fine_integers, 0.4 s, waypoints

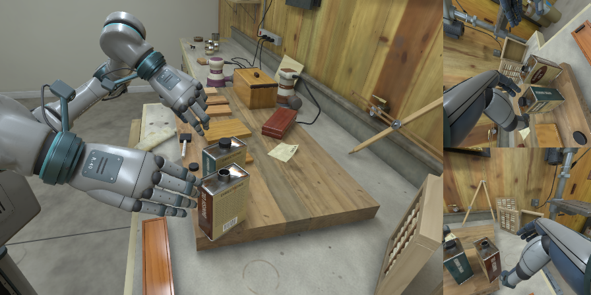R 526 64 288, 23 60 -77, 97 -16 17, 84, tips 15 -2 122, 21 97 121, 4 97 123, -12 98 120, -28 96 101. L 495 272 280, 27 41 -87, -85 53 -1, 49, tips 15 -15 122, 24 -79 123, 6 -79 123, -8 -31 78, -18 -32 70. Camera 676 -215 557, -19 81 -55, 97 24 2
52633,6359,28832,-19976,-18091,-8715,8365,1497,-186,12169,2115,9684,12083,405,9676,12289,-1243,9781,11969,-2845,9606,10139,49547,27175,27973,-12985,23348,3205,4895,1536,-1524,12203,2385,-7946,12308,623,-7893,12257,-832,-3126,7785,-1806,-3234,7000

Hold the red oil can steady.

53604,8669,25332,-20309,-14825,-10858,8394,1501,-130,12219,2119,9672,12093,406,9692,12289,-1248,9784,11967,-2839,9703,10128,46636,34701,23973,-14411,25015,1932,4846,1525,-1443,12168,2365,-8025,12310,623,-8021,12280,-836,-3112,7712,-1803,-3227,7090
